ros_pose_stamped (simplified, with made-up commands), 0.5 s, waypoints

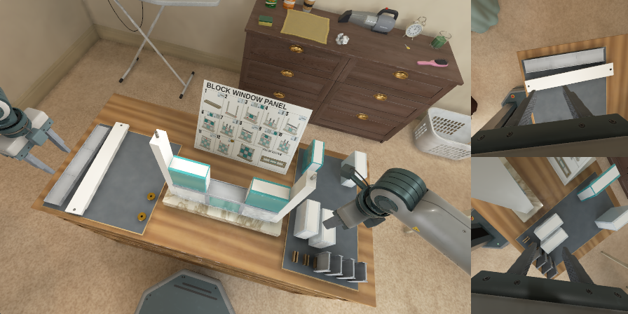R 508 -364 250, 7 -6 -100, 68 -73 9, 66. L 442 503 209, 0 0 -100, 100 2 0, 67. Base. Camera 257 -59 878, 49 5 -87, 27 -96 10
right_pose: {position: {x: 0.5085, y: -0.3635, z: 0.2500}, orientation: {x: 0.929, y: 0.367, z: 0.021, w: 0.043}}
right_gripper: {position: 0.0656}
left_pose: {position: {x: 0.4419, y: 0.5032, z: 0.2091}, orientation: {x: -0.700, y: -0.714, z: 0.001, w: 0.002}}
left_gripper: {position: 0.0670}
base: {forward: 0.0000, left: 0.0000, turn_left: 0.000}

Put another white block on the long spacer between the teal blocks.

right_pose: {position: {x: 0.7004, y: -0.4527, z: 0.2079}, orientation: {x: 0.985, y: 0.147, z: 0.087, w: 0.017}}
left_pose: {position: {x: 0.4418, y: 0.5033, z: 0.2092}, orientation: {x: -0.700, y: -0.714, z: 0.001, w: 0.002}}
